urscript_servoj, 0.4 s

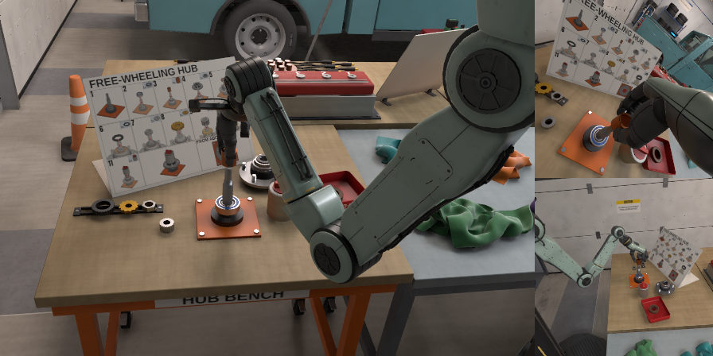R joints 1 18 116 -20 -101 24, 629 -62 189, 0 0 -100, 82 -57 0, 27, tips 20 31 148, 31 76 149, 9 78 150, -14 52 67. Torso joints 691. Camera -103 557 774, 58 -59 -56, -68 -73 7
servoj([0.0200, 0.3164, 2.0169, -0.3425, -1.7587, 0.4175])
rq_move(195)
set_thumb([0.020, 0.031, 0.148])
set_index([0.031, 0.076, 0.149])
set_middle([0.009, 0.078, 0.150])
set_ring([-0.014, 0.052, 0.067])
set_torso([0.691])

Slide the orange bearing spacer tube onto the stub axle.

servoj([0.0208, 0.2331, 1.9227, -0.3356, -1.5926, 0.4751])
rq_move(228)
set_thumb([0.020, 0.043, 0.146])
set_index([0.030, 0.071, 0.148])
set_middle([0.008, 0.071, 0.148])
